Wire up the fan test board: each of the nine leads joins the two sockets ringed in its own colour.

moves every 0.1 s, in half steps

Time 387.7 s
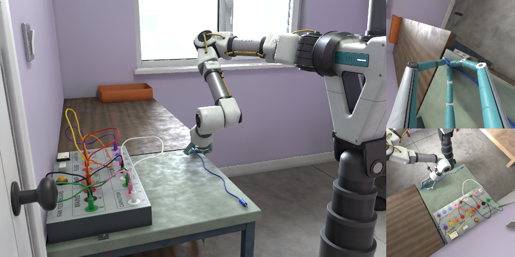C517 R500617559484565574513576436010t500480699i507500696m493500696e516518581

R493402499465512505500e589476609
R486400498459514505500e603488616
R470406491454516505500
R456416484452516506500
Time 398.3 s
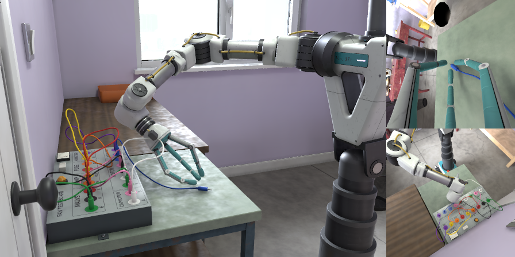C517 R502609481571564471441577524022t500483700i515509700m485509700e506520561

R502534514501494502500e499514487
R502548514e497522484
R503550507
R501536502
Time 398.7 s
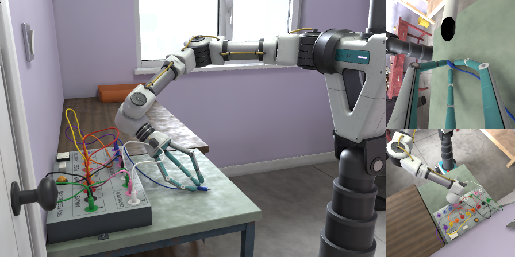C517 R502616483572564473440576523022t500483700i515509700m485509700e506522559

hold
Ri500501500
hold
Ri500504501
Ri500505501m501504501
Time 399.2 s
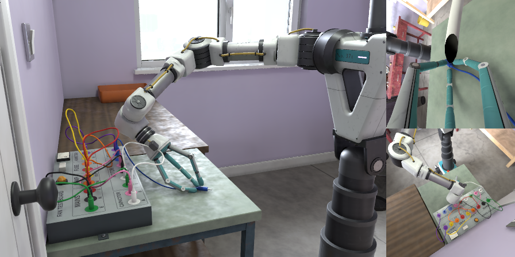C517 R501618483571565473440576523020t500483700i514505699m485505699e505523559

Rt500497500i476490490m524490490
hold
hold
R504496498i485498495m516499495
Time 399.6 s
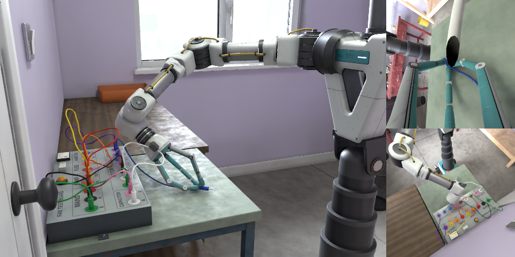C517 R502618483571565473440576523010t500480700i506499695m493498695e505523559

Ri485500495
hold
Rm516499494
Ri485498494
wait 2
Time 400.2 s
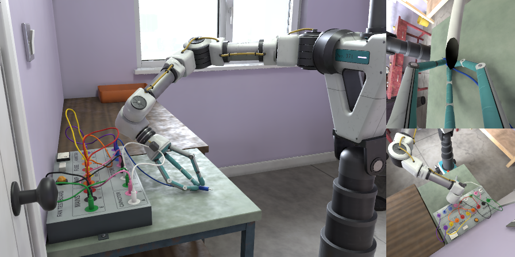C517 R502618483571565473440576523010t500480700i506500696m493500696e505523559

R503456501497494508500
R503416501492488517500
R503380503488482527500e523422553
R505372507487478534500
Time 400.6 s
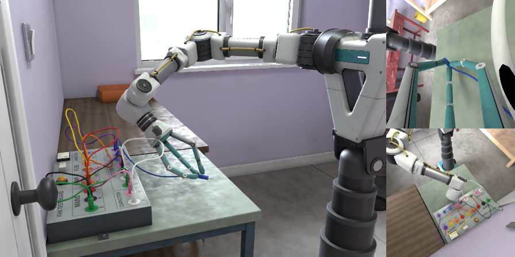C517 R501606483567570474431571516010t500480700i506500696m493500696e507517563

R503370512486474537500
R500374515484472538500
R496374521484472538500
R493376525485472540500e547446562
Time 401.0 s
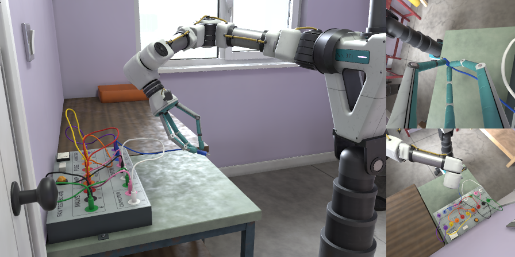C517 R500587486554581477417555499010t500480700i506500696m493500696e513506573

R488378532485474540500e549452562
R483382536485474540500e547462558
R476386541484474538500e550470559
R469390544484472538500
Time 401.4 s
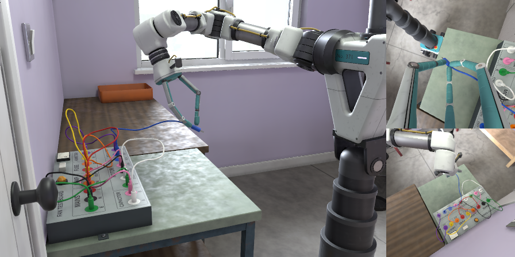C517 R496571491540588476409538484010t500480700i506500696m493500696e521498583

R462396547484472538500
R453402551485472540500
R443410554485474540500
R433420556485474540500
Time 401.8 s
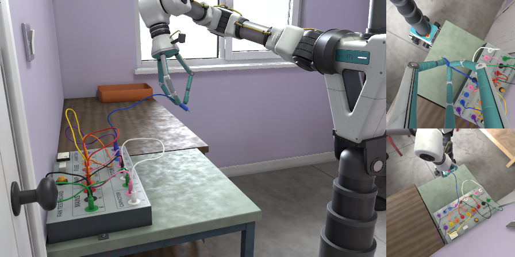C517 R488556499525593473407515468010t500480700i506500696m493500696e527496590

R423430553485474540500
R415440550485474540500e521504523
R408450545485472540500
R402462541485472540500
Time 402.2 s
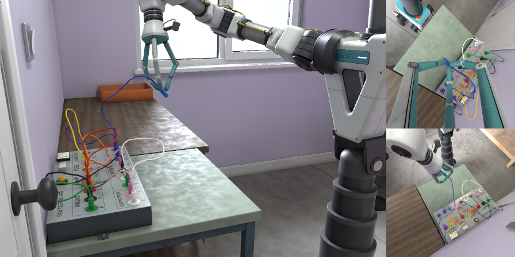C517 R471545508507594466413489452010t500480700i506500696m493500696e531497594

R395476535485474540500
R392490528483474540500
R391506520484474542500
R395526514484474542500e498526505
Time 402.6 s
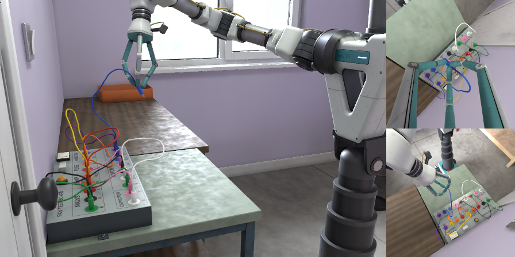C517 R453544512493590457425467442010t500480700i506500696m493500696e531500595

R407552508485474541500
R425576504485474540500
R449598503485474540500
R468612501483474540500
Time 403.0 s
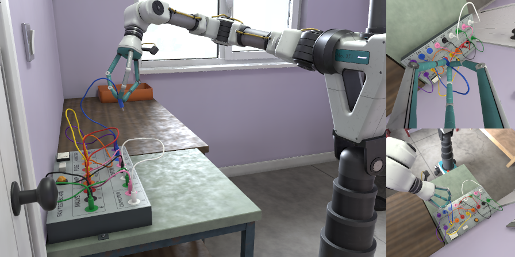C517 R440556512482583448444447436010t500480700i506500696m493500696e531506597

R486618502484474542500
R496620502483476540500
R501610502487482530500e527540527
R503596501493490518500
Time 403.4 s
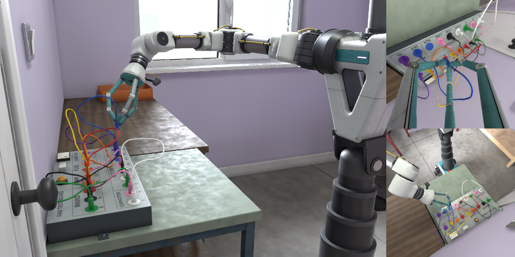C517 R438575512473574438464433436010t500480700i506500696m493500696e537515603

R504578498
R503566497
R504556498
R504548498
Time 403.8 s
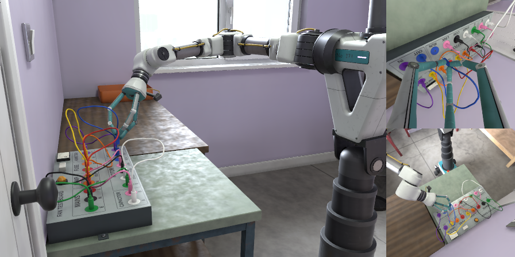C517 R438584512472573437466432436010t500480700i506500696m493500696e537517603

R504534498
R504520498
hold
hold
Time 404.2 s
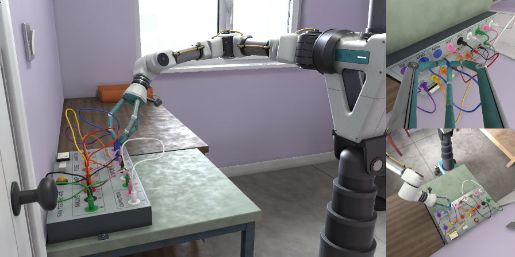C517 R438589512472573437466432436010t500480700i506500696m493500696e537519603

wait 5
R505508496503500501500
R505520496506500499500
R505524496
R504520498504500500500
